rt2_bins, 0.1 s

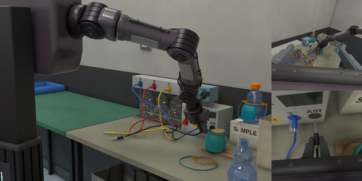R 541 -470 56, 49 -18 -86, -34 -94 0, 13. L 493 158 478, 15 -99 -7, -98 -16 13, 110. Base. Camera -958 -907 522, 87 45 -18, 46 -89 0

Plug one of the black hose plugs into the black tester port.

0 131 127 128 128 128 127 255 128 128 128 128 128 128 0 128 128 128
